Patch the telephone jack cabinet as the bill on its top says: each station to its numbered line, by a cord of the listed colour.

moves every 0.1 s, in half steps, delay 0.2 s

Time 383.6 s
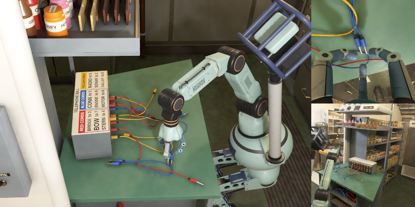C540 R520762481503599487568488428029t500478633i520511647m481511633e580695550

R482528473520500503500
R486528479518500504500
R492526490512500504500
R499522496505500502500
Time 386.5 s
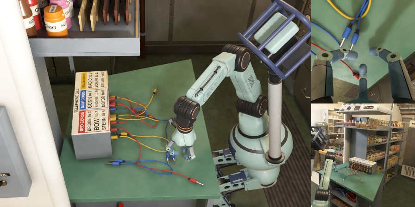C540 R532765483500600500600500507029t500478633i521512647m481511633e585692551

R496496506497506503500i510506491
R490494512494514506500i507505486
R483490519488522513500
R480488522485528516500i498499493
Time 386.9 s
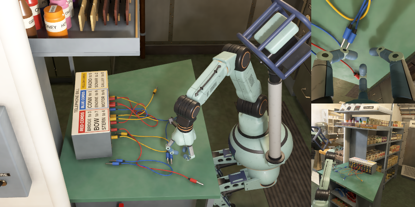C540 R531765483498600499600502504031t500478633i524513642m481511633e586692552

R485488518488526515500i493496498
R488492513493518511500t500501499i500500499m503499499
R494496506496508506500t500504498i498499498m507496497
Rt500500499i498499499m501499499
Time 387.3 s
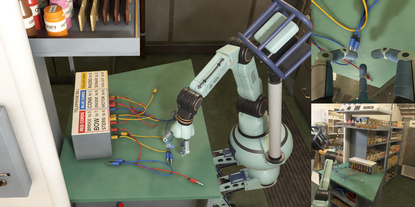C540 R528762487487599491598511485031t500478633i522513633m481511633e590688559

Rt500502499i493496498m503498498
Rt500497501i497498501m496502502
Rt500498501
hold
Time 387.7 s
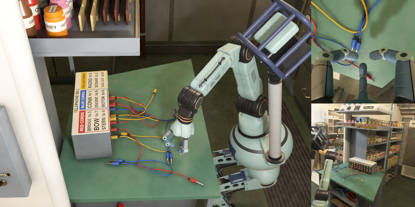C540 R527762488485598490598513483024t500480631i519511631m484509631e591687561

hold
Ri492495502
hold
Ri492495502
Ri497499504
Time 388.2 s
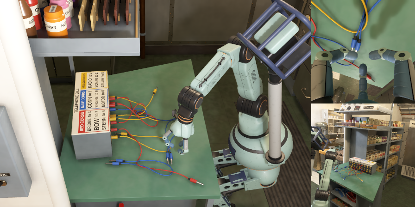C540 R527762488485598490598513483027t500478632i518510633m481511633e591687561

Ri500500504
Ri502502505
Ri504502505
Ri504503505
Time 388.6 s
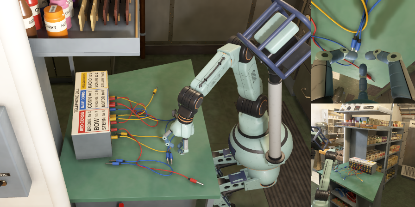C540 R527762488485598490598513483024t500478632i513508640m481511633e591687561

Ri505503505
Ri504502504
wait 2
R494502502501510497500
R486504503504520494500
R474506505505536492500
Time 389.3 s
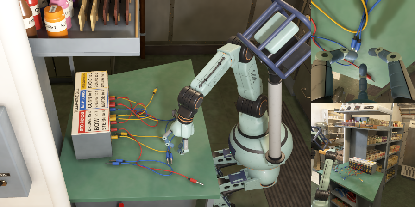C540 R527762488485598490598513482028t500478632i520511647m481511633e591687561

R464508507506550487500
R459510510505556485500
R459514510505556483500
R470516506502542487500
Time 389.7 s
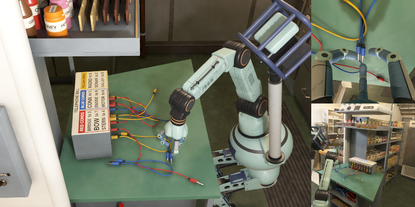C540 R521763489492600498588506454028t500478632i520511647m481511633e586690556

R481516505501528491500
R491512503501514497500
R498508501
hold
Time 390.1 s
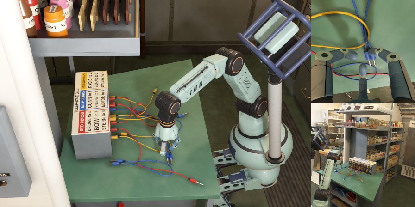C540 R515767491500600501572500431028t500478632i520511647m481511633e579696550

R500500500
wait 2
R497506499
R495514498
R495520498497500499500
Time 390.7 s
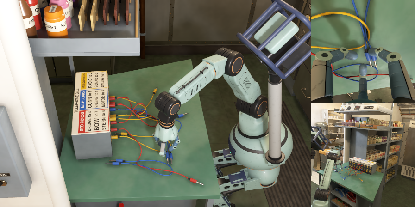C540 R515767491500600501572501430028t500478632i520511647m481511633e578696550

R496520499
R493514498
R488512496i501502501
R482506496i502503501
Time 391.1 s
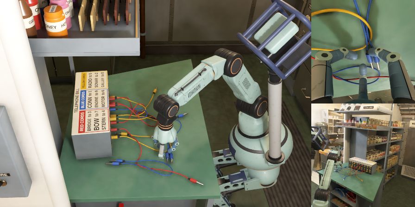C540 R514771491500600499572499430028t500478632i519510646m481511633e577697550

R475504496
R470504494
R466504493i498499500
R463504492i496497500
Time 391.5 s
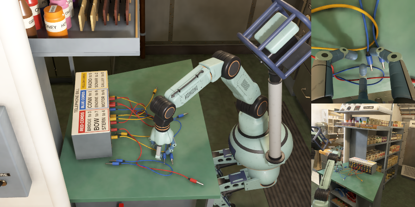C540 R510772490501600499572499430030t500478632i522513647m481511633e575699548

R464504494i494495499
R471504496i494494499
R478504497i495495499
Ri498497499
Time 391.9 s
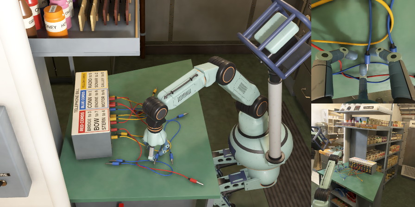C540 R503772488501600500572499430028t500478632i519512647m481511633e570704544

R495502498i502501500
Ri506505501
Ri510508502
Ri512511502
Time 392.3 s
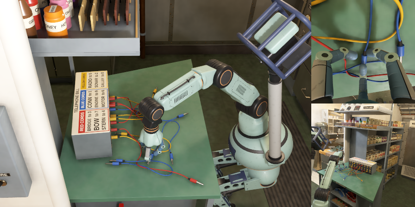C540 R500772488501600500572499430025t500478632i516508646m481511633e568706543

Ri505504501
R504500501i496497500
R509498501501498502500t500498500i496495499m498501500
R515494501t500496500i499498499m496502500
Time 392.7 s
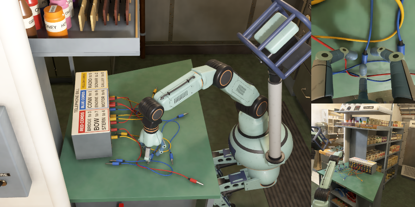C540 R500772488500600499572499430031t500478632i523514646m481511633e568706543

R522486501i503501495
R528476501500502500500t500501500i506504491m501500500
R535474498497504499500t500503500i502502491m503499500
R543474495493510498500i499501493
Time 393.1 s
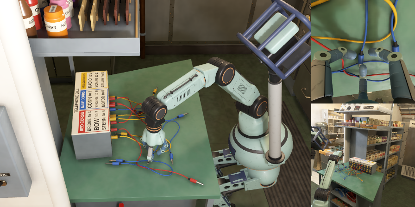C540 R503771488499600500572500431033t500475633i520511644m478512633e570704544

R547478496489514498500i497499496
R551480494486518497500
R549486495486518497500i499499498
R535490496489514498500i499499499
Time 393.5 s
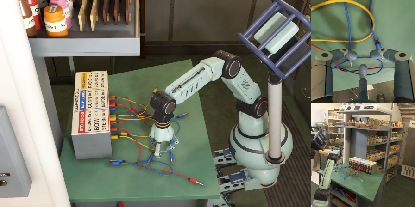C540 R512765487500600495567496426030t500478633i521512634m481511633e577697549

R521494499493508498500
hold
hold
hold
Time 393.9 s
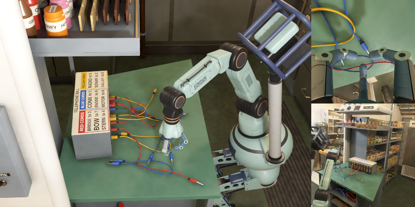C540 R520763486500599487559489420029t500478633i519511633m481511633e583692555

R499512503
R498524507499502498500
R497538510499504498500
R497546510500504500500
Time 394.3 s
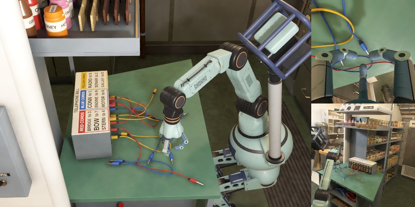C540 R520764486501599486559489420028t500478633i519511633m481511633e583692555

R498544505
R501534502500502500500
R501520502
R500510500
